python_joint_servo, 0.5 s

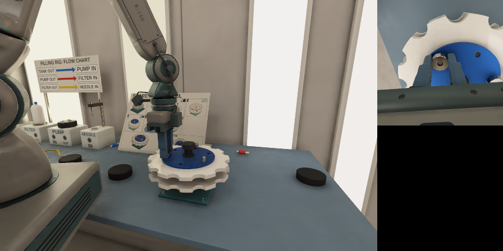R joints 58 17 -3 137 2 26 50, 226 -290 983, 0 0 -100, 92 -39 0, 24. Torso joints 600. Base. Camera -270 -328 1172, 97 -5 -23, -6 -100 -2
arm.servo_j([1.010, 0.289, -0.049, 2.393, 0.035, 0.459, 0.878])
arm.gripper.move(0.024)
torso.move(0.600)
base.move(0.000, 0.000, 0.000)

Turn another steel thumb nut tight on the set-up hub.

arm.servo_j([0.757, 0.302, -0.336, 2.392, 0.207, 0.468, 1.918])
arm.gripper.move(0.000)
